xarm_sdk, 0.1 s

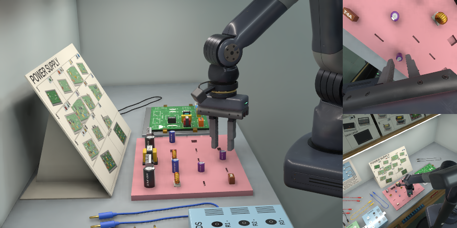R 260 315 50, 0 0 -100, 100 6 0, 29. Camera -204 1293 453, 50 -81 -29, -85 -52 -3
arm.set_servo_cartesian([260.2, 315.5, 50.1, -179.9, -0.3, 93.6])
arm.set_gripper_position(226)

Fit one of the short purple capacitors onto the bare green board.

arm.set_servo_cartesian([259.7, 315.8, 37.5, -180.0, -0.3, 93.6])
